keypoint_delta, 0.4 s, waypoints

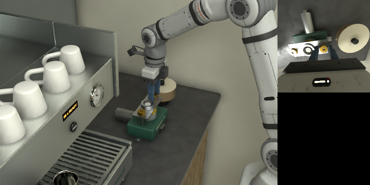R 49 764 1175, 0 100 0, 44 0 90, 35. Base. Camera 864, 0 54 84, 100 0 0

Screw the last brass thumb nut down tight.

R499500500552500502451500499 B500500500
